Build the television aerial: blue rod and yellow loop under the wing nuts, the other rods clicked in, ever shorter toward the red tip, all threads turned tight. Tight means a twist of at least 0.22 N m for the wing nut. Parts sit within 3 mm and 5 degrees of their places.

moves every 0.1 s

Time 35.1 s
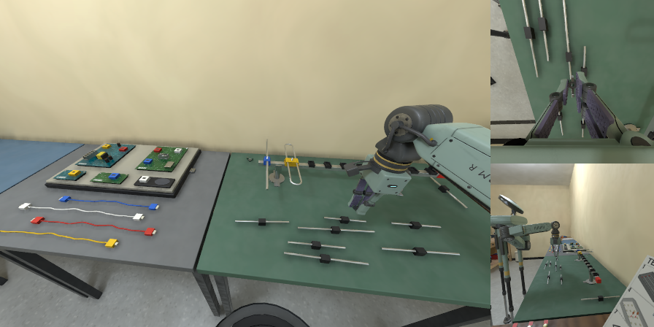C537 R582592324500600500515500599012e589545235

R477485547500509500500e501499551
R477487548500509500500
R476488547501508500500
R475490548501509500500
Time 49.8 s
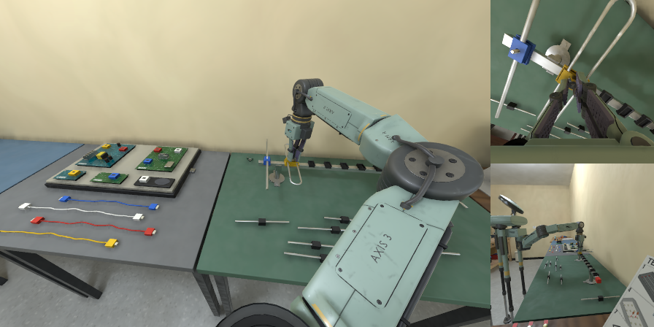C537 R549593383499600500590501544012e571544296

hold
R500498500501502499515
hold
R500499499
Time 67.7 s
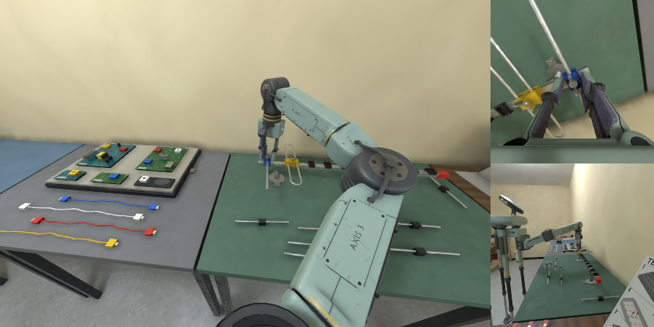C537 R525593385500600499415500552029e565554308

R499500500501500500468
hold
hold
hold
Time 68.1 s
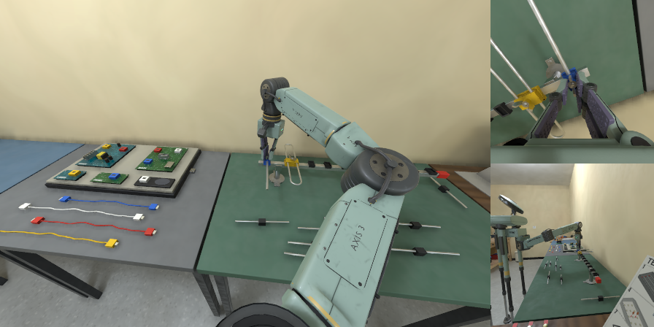C537 R525593385500600500415500552014e565554307

hold
hold
hold
hold
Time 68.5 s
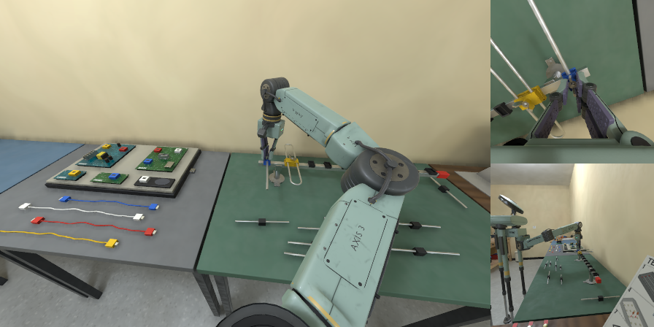C537 R525593385500600500415500552013e565554307

R500500500500504500500
R500500500500521500500
R500500500500540500500
R500500500500548500500
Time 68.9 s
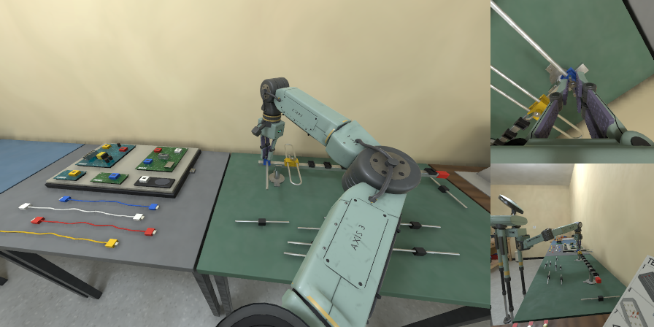C537 R525593385500600500442500581012e565553307

R500500500500549500500
R500500500500550500500
R500500500500549500500
R500500500500551500500
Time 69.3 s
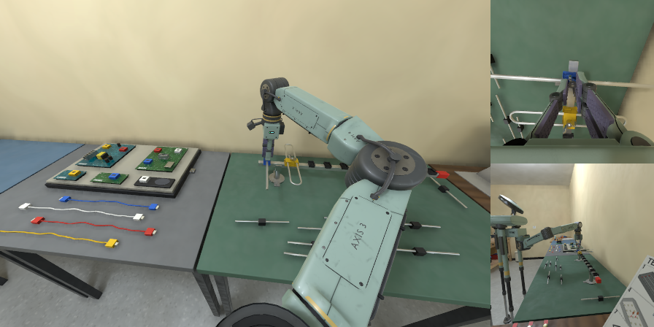C537 R525593385500600500513500599012e564549306

R500500500500551500500
R500500500500550500500
R500500500500548500500
R500500500501531500500
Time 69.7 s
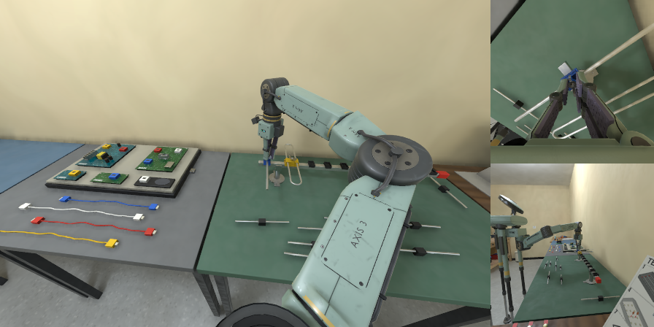C537 R525593385499600499572501569013e564546305

R500500500501513499500
hold
hold
R500500500500502499515
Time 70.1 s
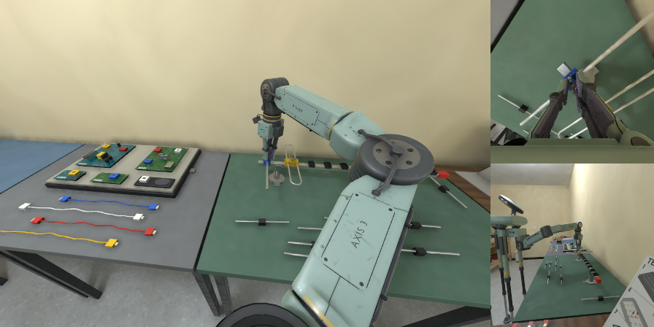C537 R525593385499600500575501566013e563545305

hold
hold
hold
hold
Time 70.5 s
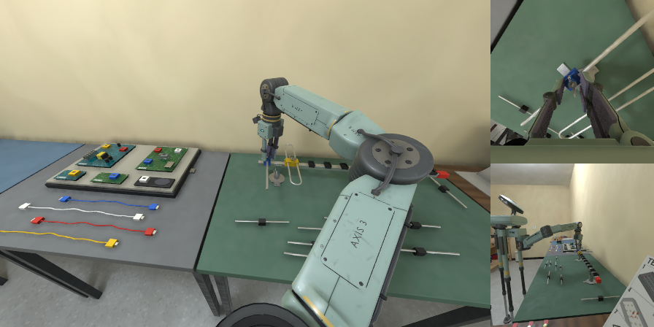C537 R525593385500600500576500565028e563545305

hold
R500498500500500500511
R499487499
R495475498501499501500
R481470494503494503500
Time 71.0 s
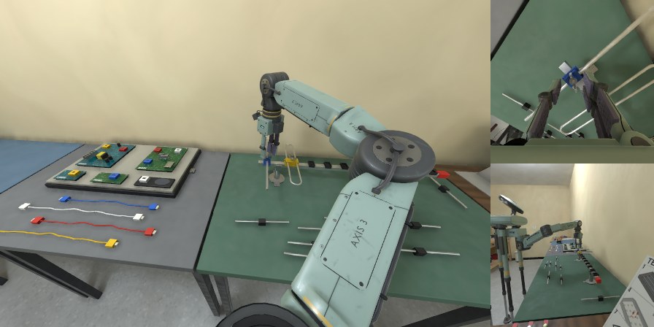C537 R524589385500600500576500565039e562543304

R467472489505489505500e500496497
R459479485505486505500e503506500
R457485484505486506500e503507502
R455489484505486507500
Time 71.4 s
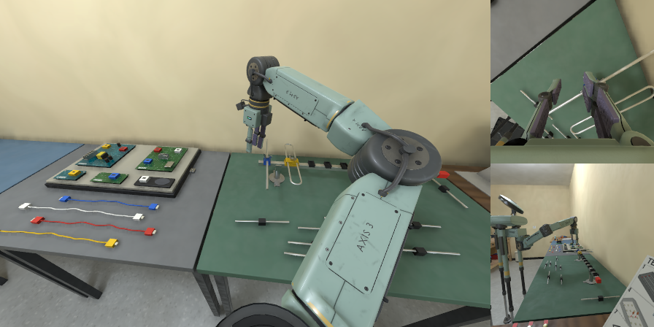C537 R507577379491599507562500579039e563543304

R454491484505485508500
R453492484504485508500
R453493483504485508500
R452495482503485509500
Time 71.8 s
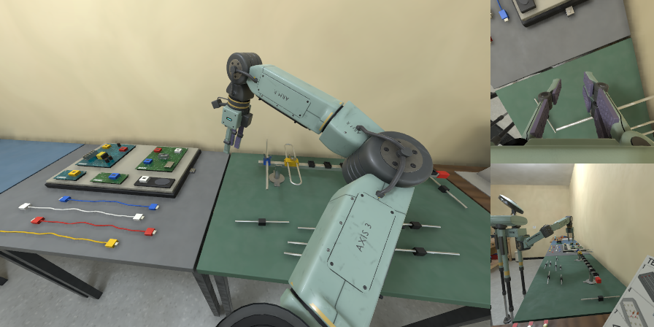C537 R487574371478597511543499591039e562545306

R453497483503485509500
R453498484502485509500
R453500483502486509500
R454502483502486509500
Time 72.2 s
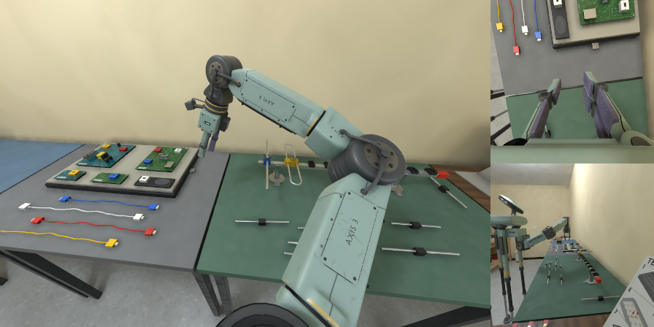C537 R466573364464593508522500598039e558549311

R454505483501486509500
R463510486500489507500
R474512490500493504500
R487508495500497502500
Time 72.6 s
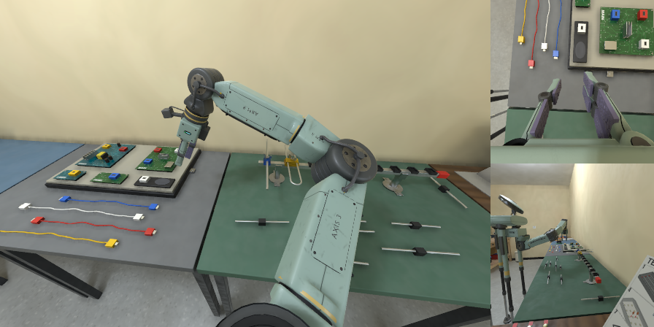C537 R450577358454589502505500600039e553555317

hold
R500501500
hold
hold
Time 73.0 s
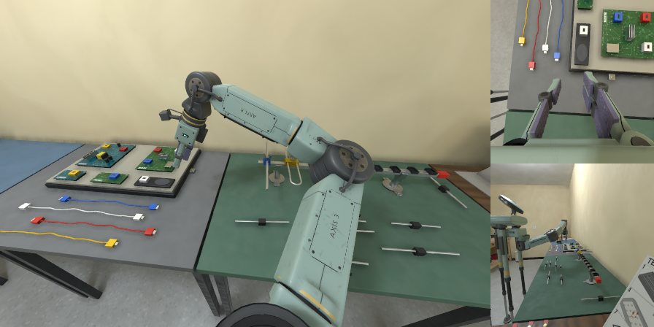C537 R449577357453588502504500600039e553555317

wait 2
B500497500
B500494500
B500490500
B499487500
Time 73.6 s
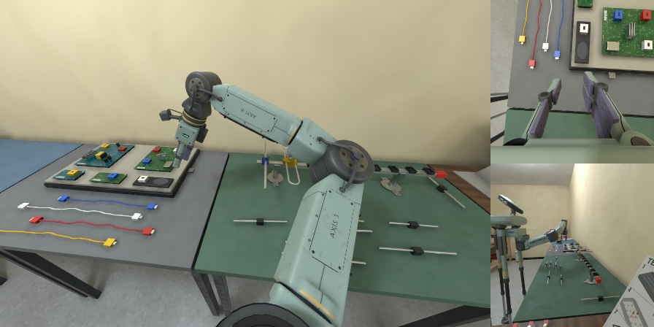C537 R449577357453588502505500600039e553555317

B499484500
B499481500
B499478500
B499476500
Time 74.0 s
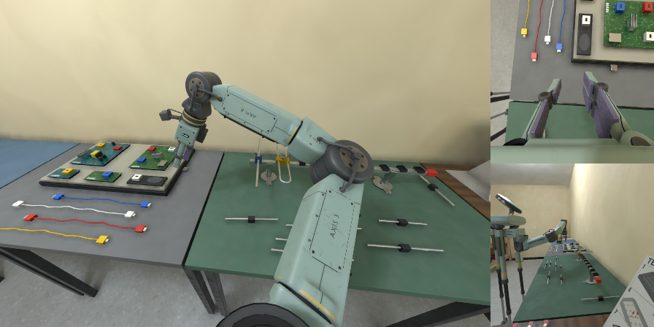C537 R449577357453588502505500600039e554555317

B499473500
B499471500
B499468500
B499466500
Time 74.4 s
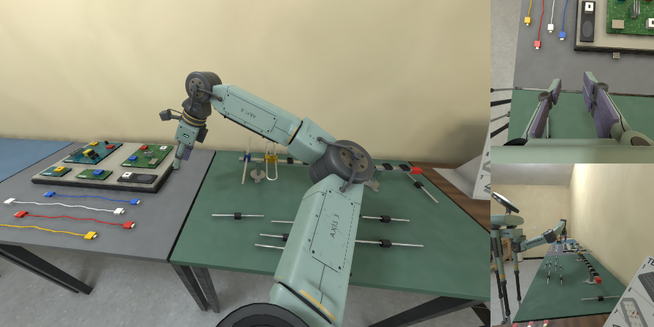C537 R449577357453588502505500600039e553555317

B499464500
B498462499
B498461499
B498458500
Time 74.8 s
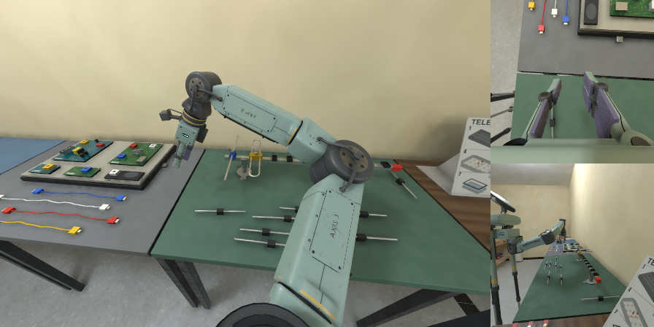C537 R449578357453588502505500600039e555555317

B499458500
B499457500
B498457500
B498456500
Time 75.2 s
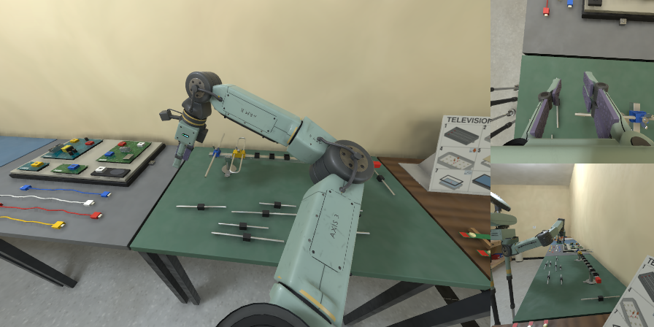C537 R449577357453588502505500600039e553555317

B498455500
B498455500
B498455500
B499456500
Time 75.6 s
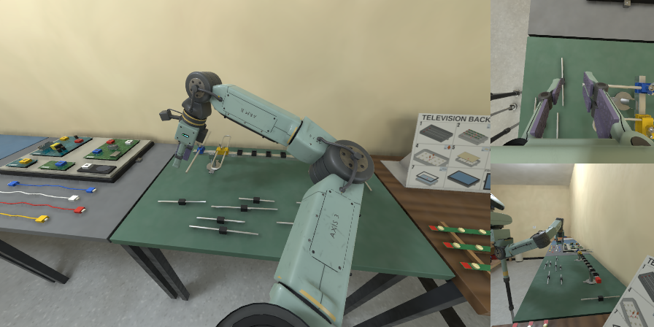C537 R449577357453588502505500600039e552555317

B499457499
B498458500
B498458500
B498460500
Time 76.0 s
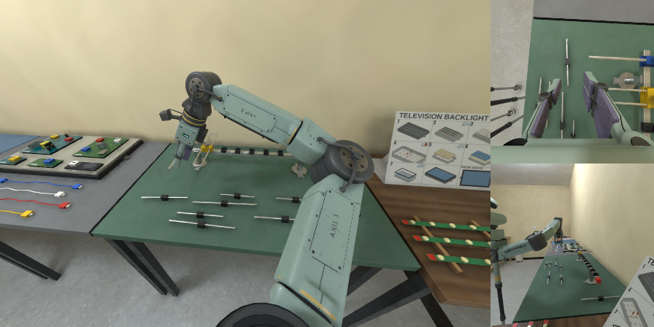C537 R449577357453588502505500600039e555555317

B499462500
B499463500
B499465499
B498467500
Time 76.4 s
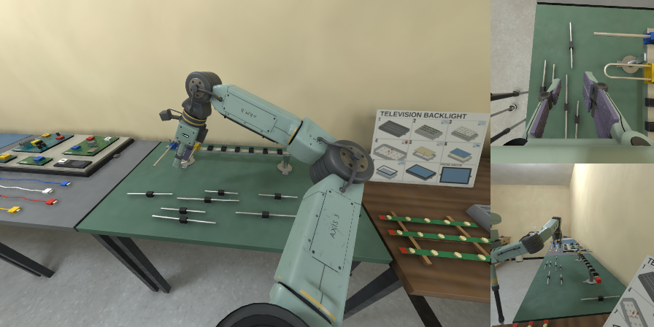C537 R449577357453588502505500600039e553555317

B499470500
B499472500
B499475500
B499477500
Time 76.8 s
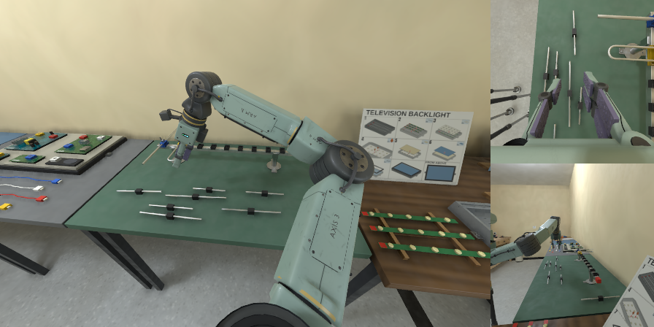C537 R449577357453588502505500600039e554555317

B499480500
B499483500
B500486500
B500489500
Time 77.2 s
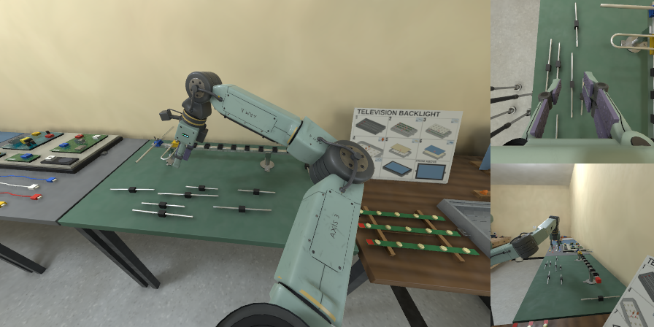C537 R449577357453588502505500600039e553555318

B500493500
B500496500
hold
hold
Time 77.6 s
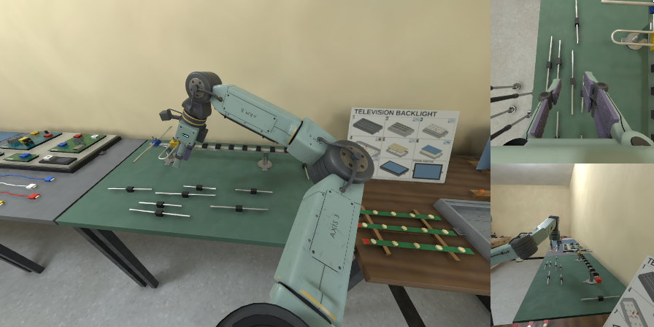C537 R449577357453588502505500600039e553555317

R499510500
R498520500
R498530501
R497537501
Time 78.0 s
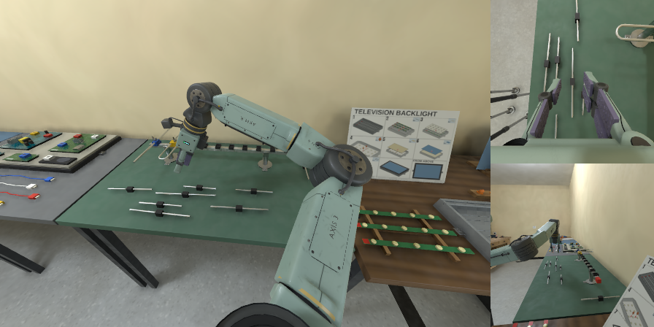C537 R448583357453588502505500600039e554559318

R497540500
R499540500
R500533500
R500524500
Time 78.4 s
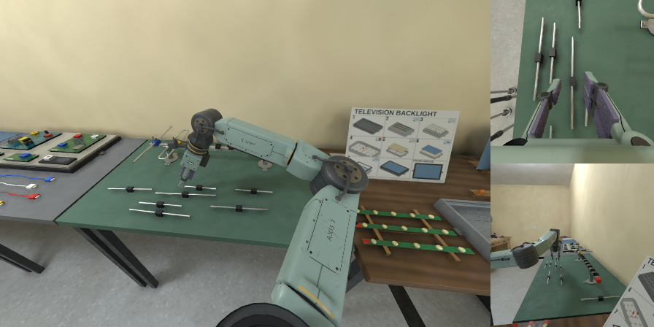C537 R447602357453588502505500600039e556567318

R500514499
hold
hold
hold
hold
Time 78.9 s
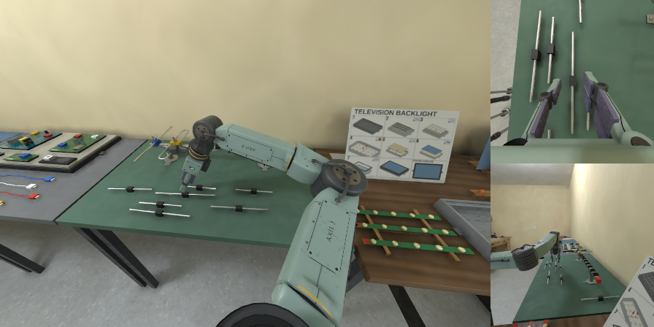C537 R447605357453588502505500600039e556569318

R498513501500500500488
R497526501
R498528500
R499522500
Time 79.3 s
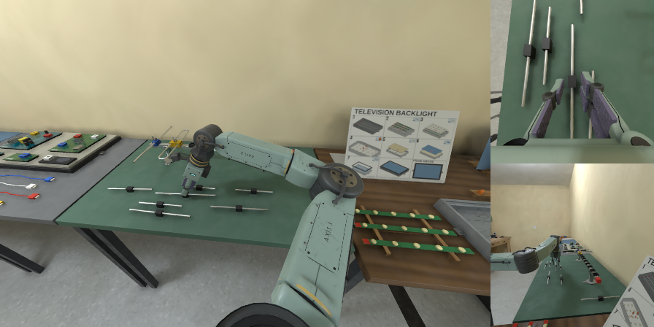C537 R446614357453588502504500600027e556573319

R500512500
hold
hold
hold
R500500500501500500473
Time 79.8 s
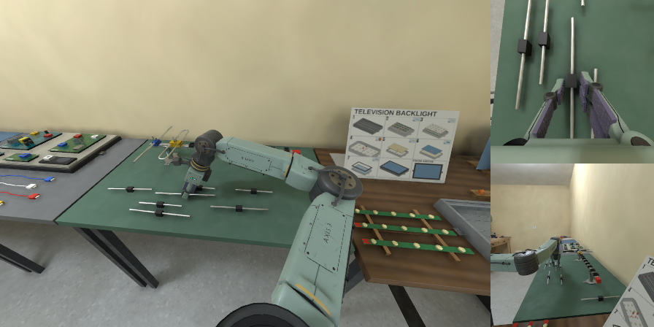C537 R446617358453588502505500600027e557574319

hold
hold
hold
hold
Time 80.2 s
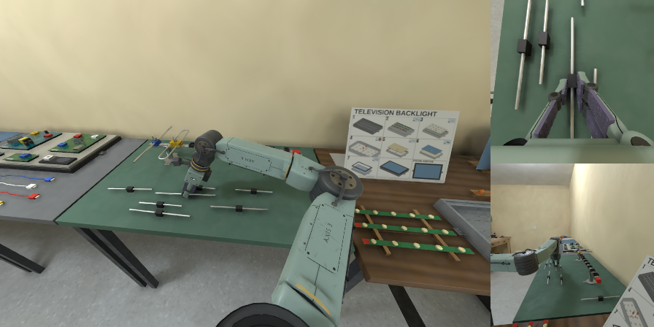C537 R446617358453588503505499600016e557574319

hold
hold
hold
R500491500
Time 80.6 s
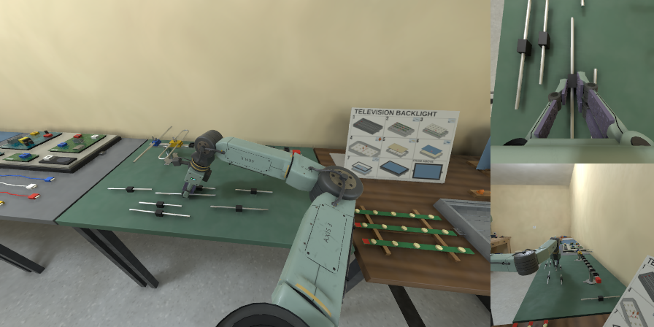C537 R446617358453588503505499600015e557574319

R500475500
R500463501499504500500
R499461504500509500500
R498465507500514500500
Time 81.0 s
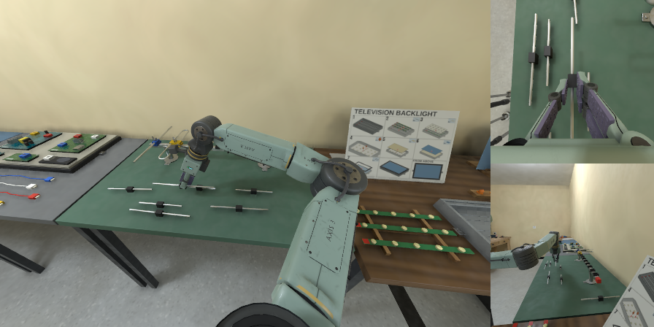C537 R446603358453588506511500599015e556566318

R498474509500517500500
R497480513500518501500
R497483516500519501500
R497485518500519500500
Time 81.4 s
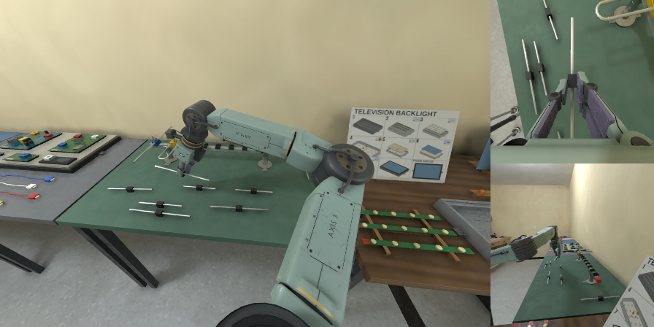C537 R445593364456588517537500593015e553556317

R497486519500519500500
R496488520501519500500
R496490521501519500500e485486503
R496491522500519500500e484498508
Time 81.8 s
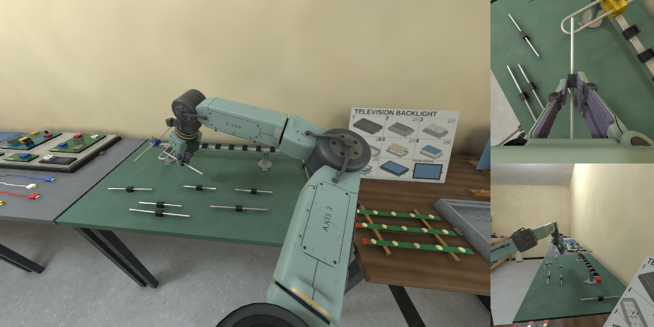C537 R444588372463588530562500578015e548548318

R496492522500519500500e482499509
R496494522500519500500e481499509
R496494522501519500500e479502510
R496496523501519500500e478500509
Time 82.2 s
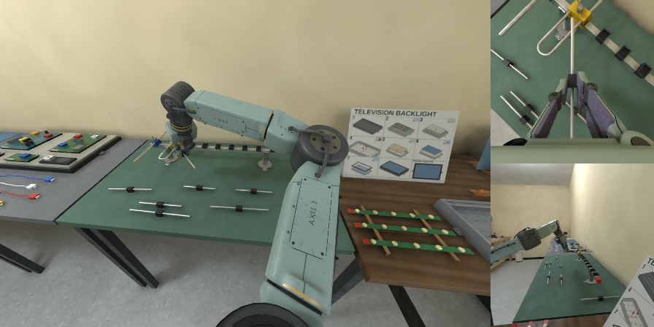C537 R442585382473588539582500557015e539549322

R496497523501518500500e477496507
R495496522500518500500e475501509
R495497522500519500500e472504510
R496500523501519499500e471500508
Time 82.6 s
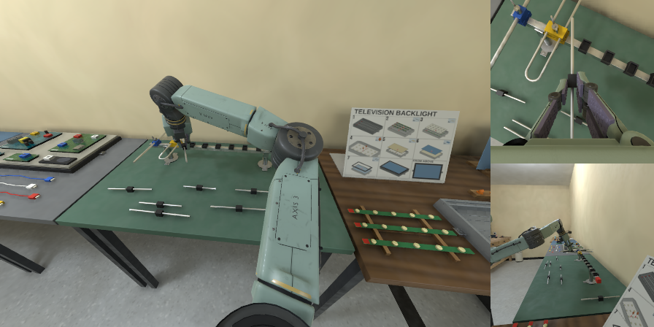C537 R440583392484588544595501532015e528549326

R496500523501519499500
R496500522501519500500
R496502523501519500500
R496506521500516500500
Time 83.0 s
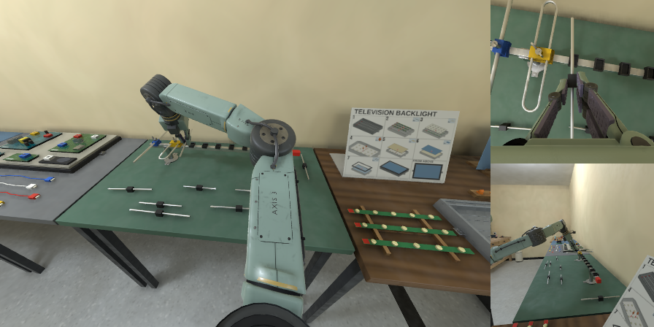C537 R438584401497588547600500507015e515548328

R496511519500512500500
R497512513501508500500
R499507506
hold
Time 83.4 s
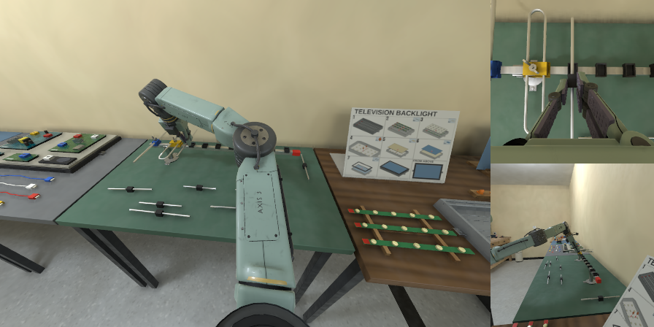C537 R437588408505588547600500490015e507550329

hold
hold
hold
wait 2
R500502507
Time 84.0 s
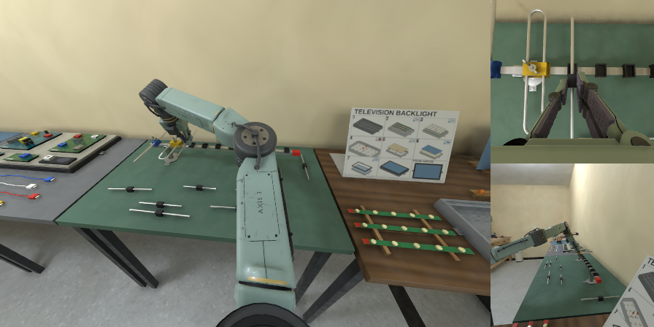C537 R437588408505588547600500491015e507550329

R501504514
R501507516
R501508514500501500500
R501507508
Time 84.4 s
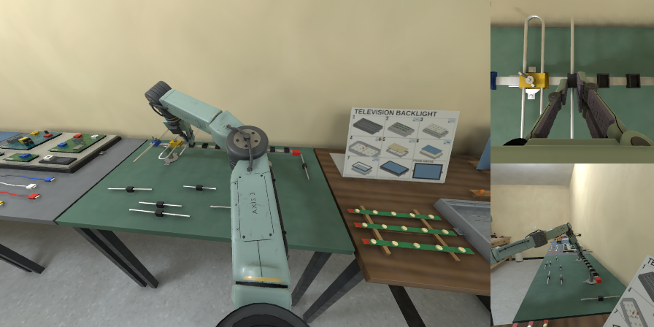C537 R437591415505588546599500490015e503553330

R501506502
R500505500
R500505500
R500507501
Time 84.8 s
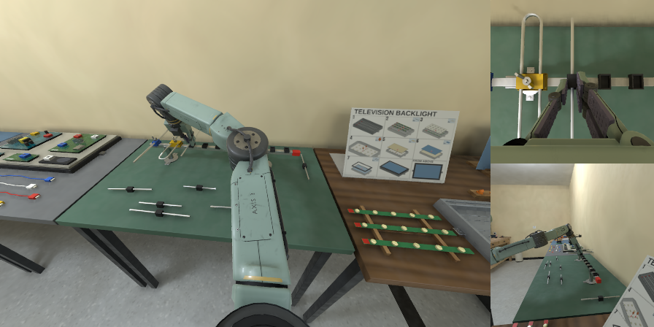C537 R437593415505588547599500490015e503554330

R500510501
R500514502499500500500
R500518503498500500500
R500515503
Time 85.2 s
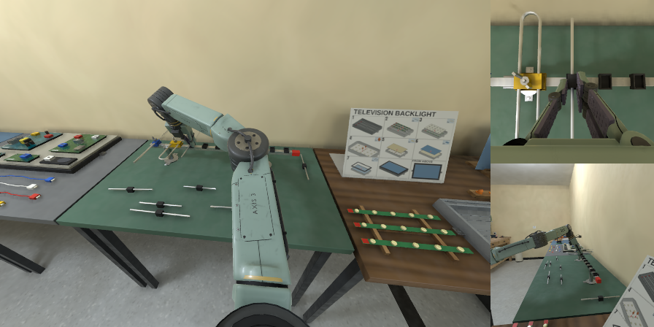C537 R437594416505588547599500490015e504555331

R499516503
hold
R499515503
R499510502
R499505501499500500500
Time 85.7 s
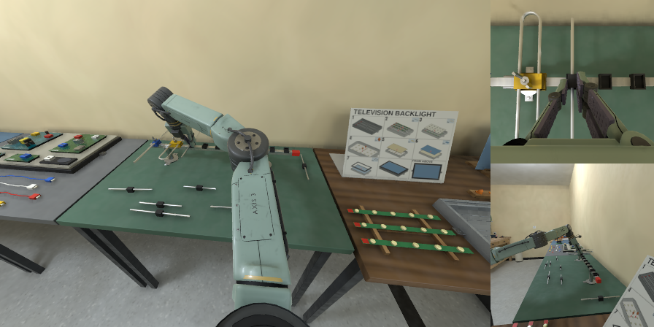C537 R437594415505588547599500490015e504555331

R499501500
R499497500
R499496499
hold
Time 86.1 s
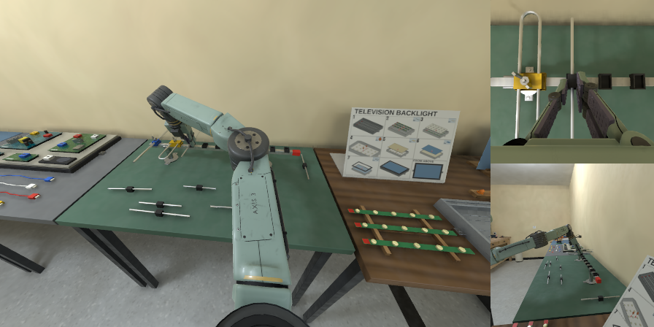C537 R438594415505588547599500490015e504554330

hold
R499496499500500500510
hold
hold
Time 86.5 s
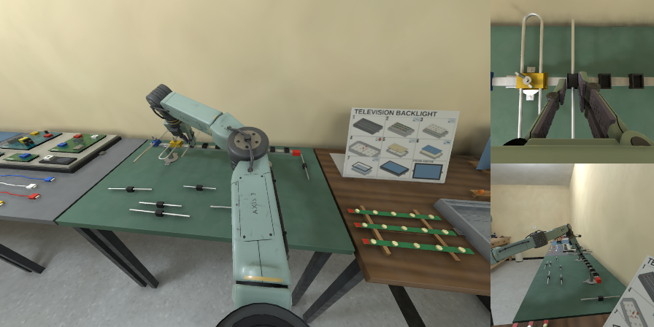C537 R437593415505588547599500490024e504554330

R500501500500500500500
R500496498500499500513
R500485492500498500500
R499481483500493500500
